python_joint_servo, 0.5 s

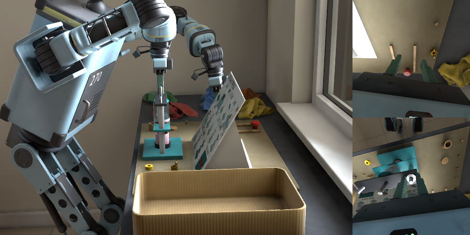R joints 141 0 -104 112 110 -68 91, 312 64 224, 0 0 -100, -25 97 0, 24. L joints 129 55 -121 110 -99 63 -123, 501 301 113, 17 1 -98, 0 100 1, 51. Torso joints 417. Base. Camera 784 -1714 654, -22 93 -28, 98 22 -3
right.servo_j([2.463, -0.004, -1.818, 1.963, 1.919, -1.191, 1.591])
right.gripper.move(0.024)
left.servo_j([2.247, 0.959, -2.119, 1.927, -1.733, 1.098, -2.139])
left.gripper.move(0.051)
torso.move(0.417)
base.move(0.000, 0.000, 0.000)

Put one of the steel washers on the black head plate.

right.gripper.move(0.039)
